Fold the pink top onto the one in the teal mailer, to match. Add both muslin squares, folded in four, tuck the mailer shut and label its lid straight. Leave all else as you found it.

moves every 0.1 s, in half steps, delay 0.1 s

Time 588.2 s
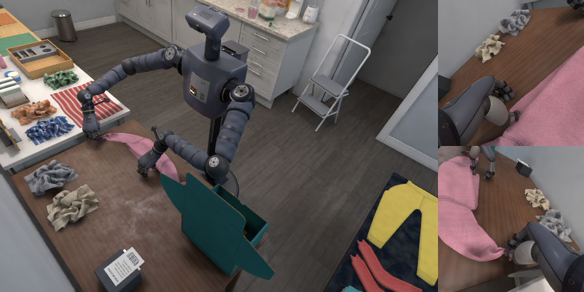C545 R364757507513599503523500403000t515540625i522553626m502549625r487547621l472549609e389699594 L436760461500600508581496558030t515476624i521430625m504431625r487429622l473428610e517697419

hold
Lt500495500i500505500r500505500l500505500
L506508504t500496500i500505500m500504500r500505500l500506500
Lt500496500i500505500m500504500r500505500l500506500
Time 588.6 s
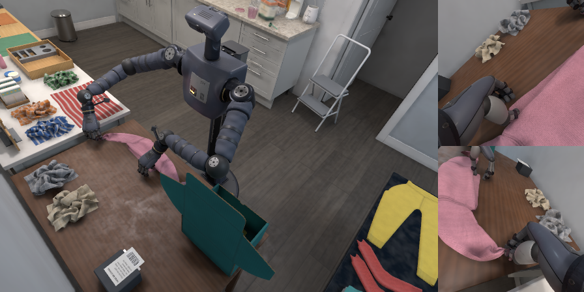C545 R363757507513599503523500403000t515540625i522553626m502549625r487547621l472549609e389699595 L436760462500600508581495558020t515471624i521436625m504435625r487435622l472434610e517697419

Lt500496500i500505500m500504501r500505500l500506500
L505506502t500496500i500505500m500504501r500505500l500506500
Lt500495500i500505500m500504501r500505500l500506500
L505508502t500495500i500505500m500504501r500506500l500506500
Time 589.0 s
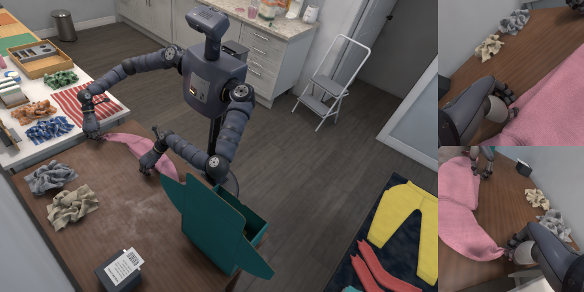C545 R364757507513599503523500403000t515540625i522553626m502549625r487547621l472549609e389699595 L436760462500600509581495558012t515468625i521441626m504440625r487441622l472441610e517697419

Lt500494500i500506500m500504501r500506500l500506500
L505508502t500494500i500506500m500505501r500506500l500506500
Lt500493499i500506499m500505500r500506500l500505499
L503508501t500493500i500506499m500505500r500506500
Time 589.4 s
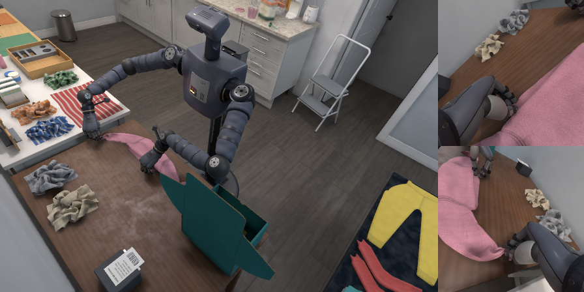C545 R364757507513599503523500403000t515540625i522553626m502549625r487547621l472549609e389699595 L437760463500600509581495558000t515462625i521448626m504447625r487449622l472449610e517697419

L503506501t500492499i500506499m500505500
L504506500t500498499m500505500
L504508500t501489496i499505498m500503498
Lt503473488i498512495m501506496
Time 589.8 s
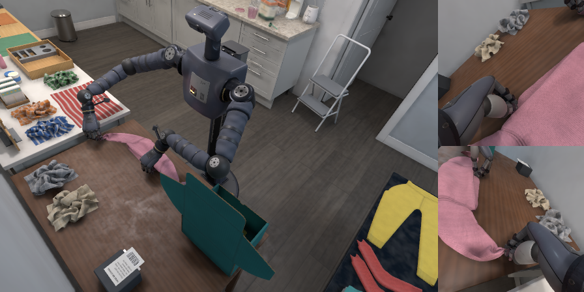C545 R363757507513599503523500403000t515540625i522553626m502549625r487547621l472549609e389699595 L437760463500600509581495558000t515461625i521452625m504450626r487453622l472451609e517697419

L505506502t505459478i497519490m501509494
Lt507458475i498523488m501510494
L502506499i498524487
hold
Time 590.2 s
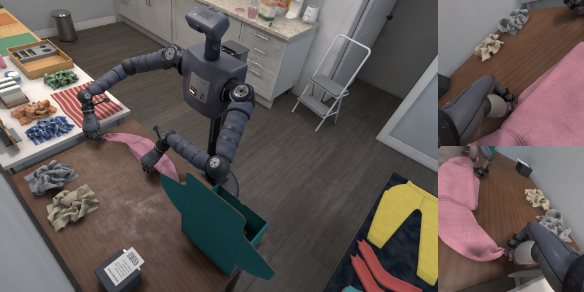C545 R363757507513599503523500403000t515540625i522553626m502549625r487547621l472549609e389699595 L438760463500600509581495558000t513452623i522451625m504450625r487453622l472451609e518697419

Lt508465477
hold
Li496522488
hold
L498490496500500500500
L495472489496502502500
L491454482496502504500
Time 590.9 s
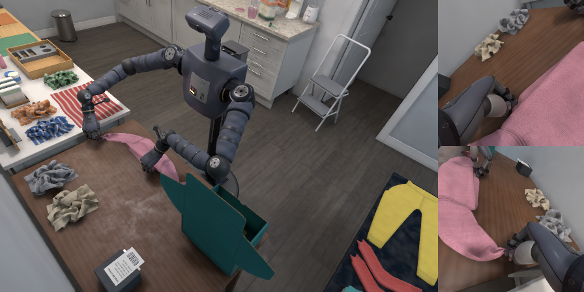C545 R363757507513599503523500403000t515540625i522553626m502549625r487547621l472549609e389699595 L438760463500600509581495558000t513451622i522451625m504450625r487453622l472451609e518697419

L488446481496504506500i496522488
L486446476498504505500
L481448471499506503500e502460486
L477450467500506500500t504488495i498508496m500505498r500496500l500497500
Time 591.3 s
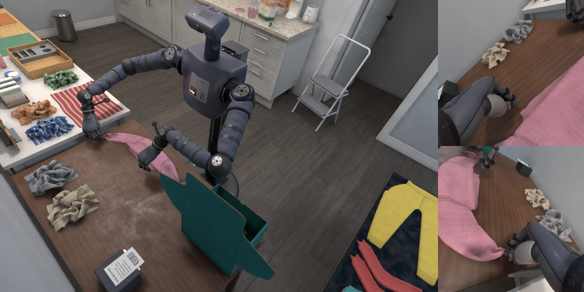C545 R364757507513599503523500403000t515540625i522553626m502549625r487547621l472549609e389699595 L435748458496600506583499556000t513451622i522451625m504450625r487453622l472451609e519689416

L474450466500506500500
L474450466500506500500
L476450465500506500500t504488495i498510496m501505498
L479458472500504500500t503490495i499508497m501503498
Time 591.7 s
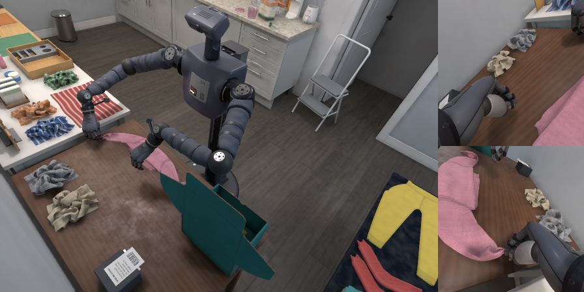C545 R363757507513599503523500403000t515540625i522553626m502549625r487547621l472549609e389699595 L429737450497600506586499551000t513452623i522449626m503450625r487450622l472448609e519682414

L491478487t502495497i500506498m500502499
Lt501499499i500504499m500501500
Lt501502500i500502500m499500500
Li500501500
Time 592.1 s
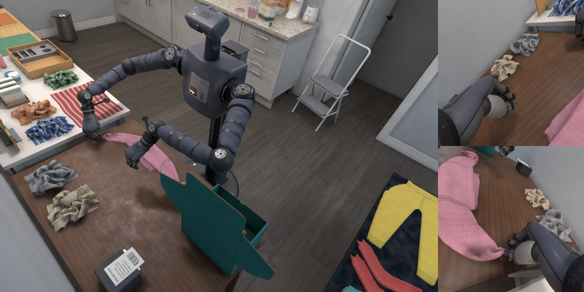C545 R363757507513599503523500403000t515540625i522553626m502549625r487547621l472549609e389699595 L427732448497600506586499550000t513454623i522448626m503449626r487450622l472448609e519680413

Lt500501500
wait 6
Lt500500499m501500500
L500500500
hold
hold
Lt500499500
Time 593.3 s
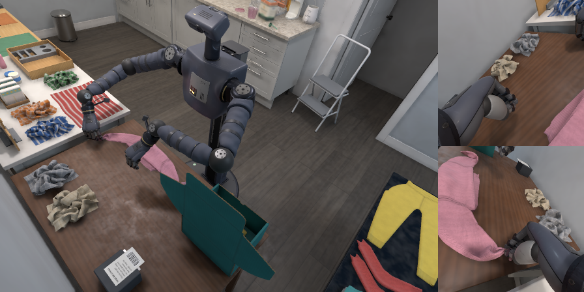C545 R363757507513599503523500403000t515540625i522553626m502549625r487547621l472549609e389699595 L427733448497600506586499550000t513456622i523449626m503450625r487450622l472448609e519680413

hold
L500500500
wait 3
L501502502500504500500
L504508507498516501500t500503500i500498501m499497501r500497500l499497501
L509514513496526502500t500514502i502488502m499486502r500492500l498488502e515496495
L512518514496532502500t500526501i501477501m499477501r500481500l499480501
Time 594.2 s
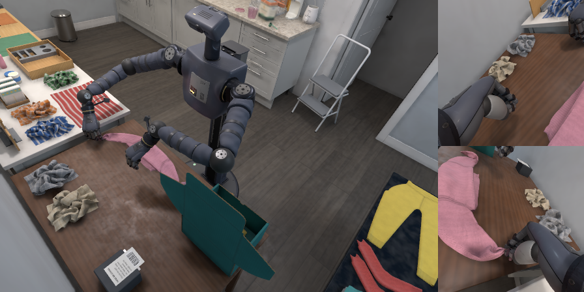C545 R363757507513599503523500403000t515540625i522553626m502549625r487547621l472549609e389699595 L428734449497600505591501541000t513460623i523447626m503445626r487446622l471444610e520680413

L510518515498534501500t501525500i501477501m500477500r500478500l501480500
L511518517498536501500t501516500i499483498m501486499r500485500
L511518517496536502500i498492498r500491500l501492499
L511518517496534502500
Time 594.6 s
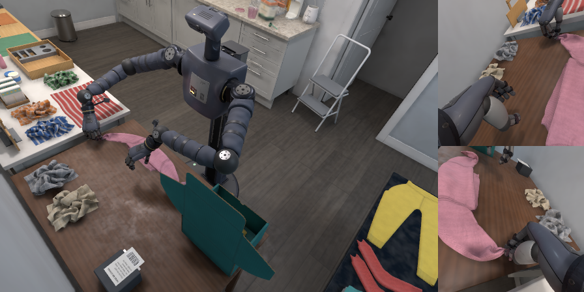C545 R363757507513599503523500403000t515540625i522553626m502549625r487547621l472549609e389699595 L430738453498600503599502515045t514484624i523424626m503423626r487426622l472424610e524680412

L511518517498534501500t501500500
L511520517498534501500t500499500
L510518515496534502500t500499500i500501499e499486498
L510518515496534500500i499501499m501501499e501488497
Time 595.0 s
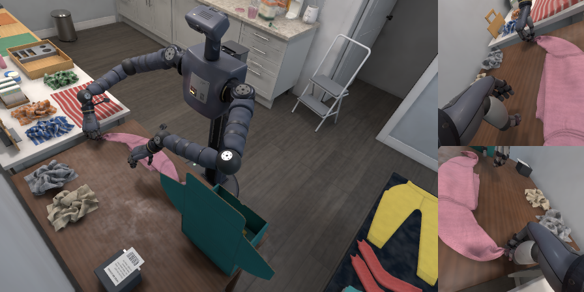C545 R363757507513599503523500403000t515540625i522553626m502549625r487547621l472549609e389699595 L432742456497600502600503493046t515484624i522423626m503423626r487424622l472421609e525680412

L510518515497534499500e497490499
L511520517498534501500e497492499
L511518517496534502500e493488499
L510518515496534502500
